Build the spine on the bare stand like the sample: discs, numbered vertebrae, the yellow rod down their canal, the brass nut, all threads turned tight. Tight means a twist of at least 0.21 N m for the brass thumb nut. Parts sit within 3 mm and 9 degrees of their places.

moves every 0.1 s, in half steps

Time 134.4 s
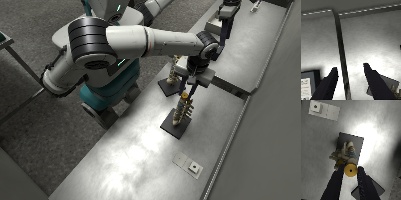C559 R543643340500600500413500550036e475555314 L598630414520597486443500418056e550595483

hold
hold
R499500502499474502500
R501500503499428502500
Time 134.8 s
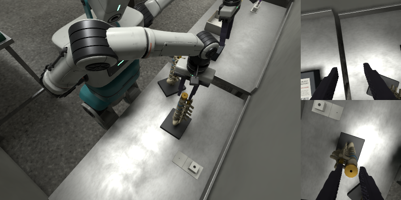C559 R543643340500600500407500536037e475556313 L598630414520597486443500418056e550595483

R500502500500398500500
R500502500500390500500
R498500499500388500500
R500500500500388500500e508522473
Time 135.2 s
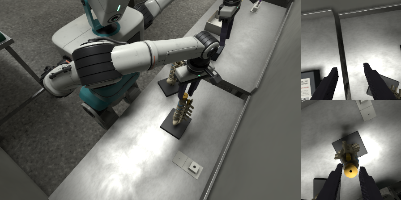C559 R543643340500600500411500454037e477561306 L598630414520597486443500418056e550595483

R500500500500390500500
R500500500500390500500
R500500500500388500500
R500500500500388500500
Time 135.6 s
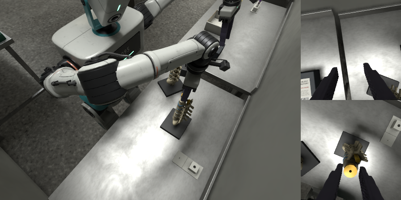C559 R543643340500600500477500403037e480567300 L598630414520597486443500418056e550595483

R500500500500388500500
R500500500500390500500e509522487
R500500500500390500500
R499500502500388500500
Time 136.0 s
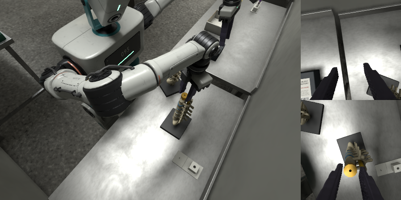C559 R543643340501600500558500419037e481573296 L598630414520597486443500418056e550595483

R500502500499388502500
R500502500499388502500
R502500501500388500500e507518492
R500500500500390500500
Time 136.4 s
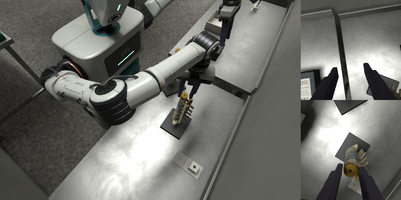C559 R543643340500600500600500491037e484578294 L598630414520597486443500418056e550595483

R500500500500390500500
R500500500500388500500
R500500500500388500500
R500500500500388500500
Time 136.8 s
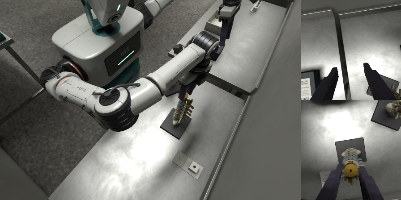C559 R543643340500600500572500569037e485583292 L598630414520597486443500418056e550595483

R500500500500388500500e505514498
R500500500500390500500
R500500500500414500463
R500500500498460499500
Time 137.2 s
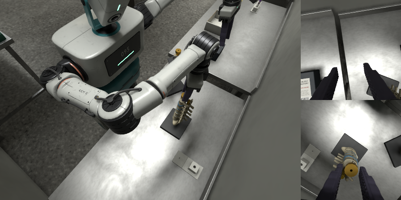C559 R543643340500600501510499599037e486587291 L598630414520597486443500418056e550595483

R500500500498490499500
hold
hold
hold
R501500498499526502500
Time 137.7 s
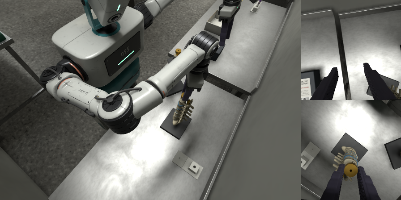C559 R543643340500600500511500599029e486587291 L598630414520597486443500418056e550595483

R501500498499572502500
R500500500500602500500
R500500500500610500500e491476504
R500500500500612500500
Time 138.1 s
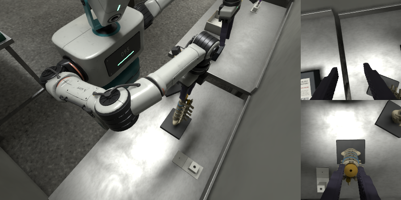C559 R543643340500600500569500572029e485584292 L598630414520597486443500418056e550595483

R500500500500612500500
R500500500500612500500
R500500500500612500500
R502500501500612500500
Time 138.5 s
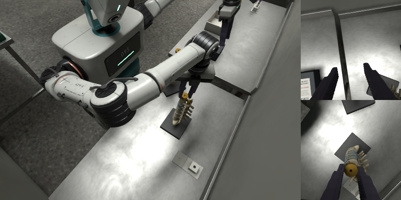C559 R543643340500600500599500484029e484580293 L598630414520597486443500418056e550595483

R502500501500612500500e492472511
R502500501500612500500
R502500501500612500500
R503500499500610500500
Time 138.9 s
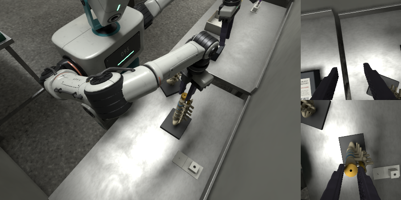C559 R543643340500600500552500415029e482574296 L598630414520597486443500418056e550595483

R503500499500610500500
R503500499500612500500e491472520
R503500499500612500500
R503500499500612500500
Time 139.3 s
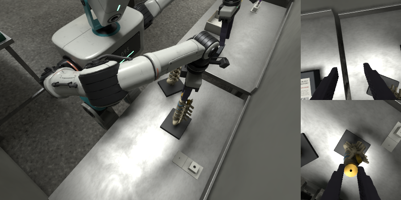C559 R543643340500600500470500404029e480568299 L598630414520597486443500418056e550595483

R504500497500612500500
R504500497498612499500
R504500497498612499500e488468530
R502500496498612499500
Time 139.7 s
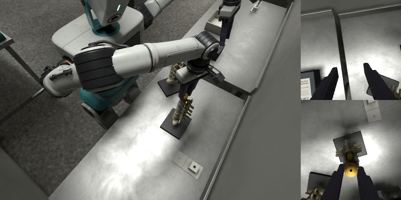C559 R543643340500600501408500460029e478563304 L598630414520597486443500418056e550595483

R502500496498612499500
R502500496497612501500
R502500496497612501500
R502500496497586501500
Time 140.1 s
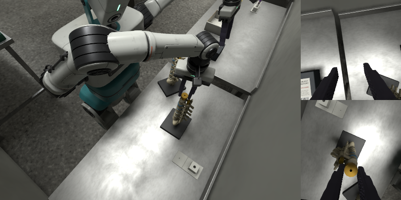C559 R543643340500600501409500541029e476557311 L598630414520597486443500418056e550595483

R502500496498540499500
R500500496500510500500
hold
hold
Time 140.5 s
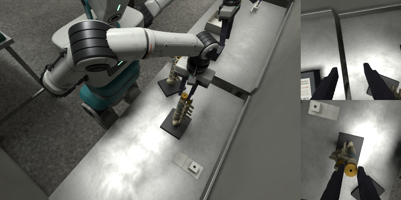C559 R543643340500600501413500550029e475556313 L598630414520597486443500418056e550595483

R500500496497498501510
R500500496497498501508
hold
R500500496500500500500
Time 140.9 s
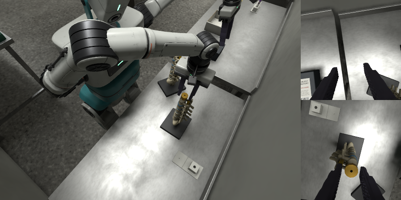C559 R543643340500600500413500550039e475556313 L598630414520597486443500418056e550595483

R500500500
hold
R499502502500472500500
R499500502500428500500
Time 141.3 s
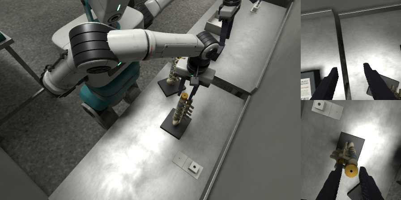C559 R543643340500600500406500535037e476557312 L598630414520597486443500418056e550595483

R500500500500398500500
R501500498500390500500e508522473
R500500500500388500500
R500500500500388500500
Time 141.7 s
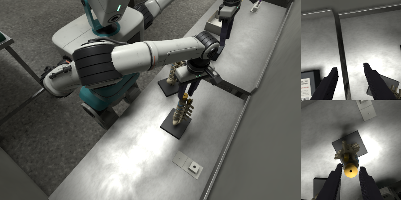C559 R543643340500600500411500453037e478562306 L598630414520597486443500418056e550595483

R500500500500390500500
R500500500500390500500
R500500500500388500500
R500500500500388500500e508522481
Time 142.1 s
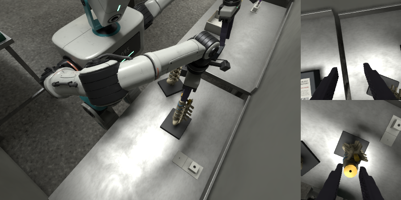C559 R543643340500600500477500403037e480568300 L598630414520597486443500418056e550595483

R500500500500388500500
R500500500500388500500
R500500500500390500500
R500500500500390500500
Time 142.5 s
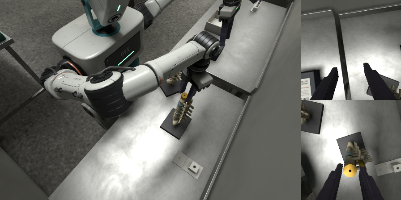C559 R543643340500600500558500419037e482574296 L598630414520597486443500418056e550595483

R499500502500388500500e507520490
R499500502500388500500
R500500500500388500500
R501502498500388500500
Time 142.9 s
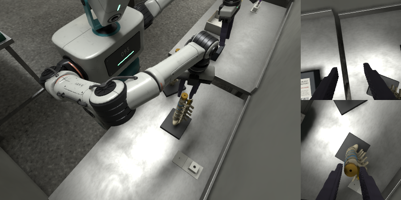C559 R543643340501600500600499491037e484579294 L598630414520597486443500418056e550595483

R500500500499390502500
R500500500499390502500e507516499
R502500501500388500500
R500500500500388500500
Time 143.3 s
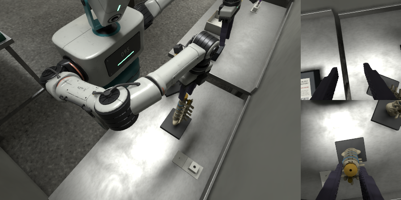C559 R543643340500600500572500569037e485583292 L598630414520597486443500418056e550595483

R500500500500388500500
R500500500500388500500
R500500500500414500463
R500500500500460500500
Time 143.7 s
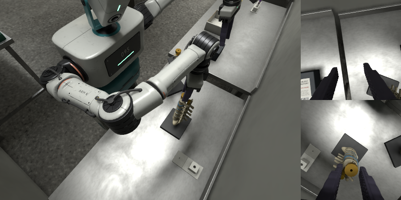C559 R543643340500600501510499599037e486588291 L598630414520597486443500418056e550595483

hold
hold
hold
hold
R498502499497526501500
